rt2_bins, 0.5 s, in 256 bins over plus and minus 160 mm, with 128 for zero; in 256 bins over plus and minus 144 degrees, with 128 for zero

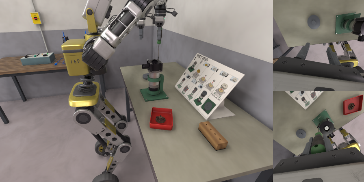R 431 81 398, 0 0 -100, -39 -92 0, 32. L 359 301 367, 0 0 -100, -31 -95 0, 58. Base. Camera 118 -868 565, 14 86 -49, 98 -17 -2

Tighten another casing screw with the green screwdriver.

0 127 127 135 128 128 90 202 128 128 128 128 128 128 120 128 128 128
